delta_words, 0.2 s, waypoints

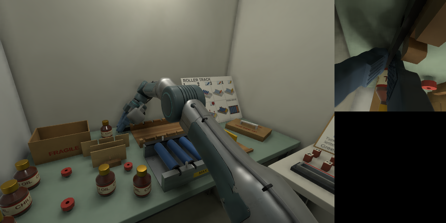R -239 362 698, -54 79 -27, 45 0 -89, 5. Base. Camera 377, 1 34 94, 100 -3 0

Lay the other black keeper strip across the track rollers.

R up 4 tipaway 1 close 5 B500500500
